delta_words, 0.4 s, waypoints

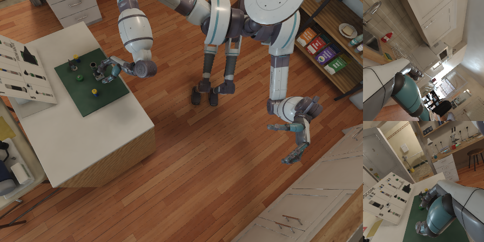R -312 890 545, -76 53 -38, -41 6 91, 44, tips 22 25 153, 30 90 155, 6 91 154. L 476 711 168, -96 5 -27, -26 11 96, 119, tips 21 13 152, 30 -130 154, 6 -130 154. Base. Camera 1070, 10 94 33, 99 -11 0

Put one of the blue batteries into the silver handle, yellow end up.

R left 22 down 58 away 4 tipaway 4 cw 6 tipright 1 close 1t500500500i500501500m500500500 L right 0 tipaway 0 B500500500
